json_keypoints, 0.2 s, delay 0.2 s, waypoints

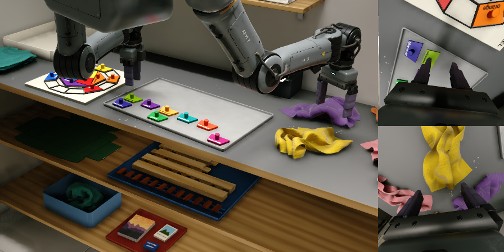R 607 -236 124, 0 0 -100, 15 99 0, 94. L 351 410 68, 0 0 -100, 87 49 0, 47. Base. Camera -629 -980 768, 59 66 -46, 75 -66 2
{"right": {"points": [606.8, -236.2, 243.8, 598.0, -292.4, 123.7, 615.3, -179.7, 123.9]}, "left": {"points": [351.1, 409.2, 187.7, 380.7, 426.1, 67.8, 321.8, 393.3, 67.6]}, "base": [0.0, 0.0, 0.000]}

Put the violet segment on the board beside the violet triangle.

{"right": {"points": [606.9, -236.1, 243.8, 598.7, -292.3, 123.7, 614.9, -179.4, 123.9]}, "left": {"points": [343.5, 323.8, 178.4, 376.1, 331.0, 58.3, 310.5, 315.6, 58.5]}, "base": [-0.1, 0.0, 0.000]}
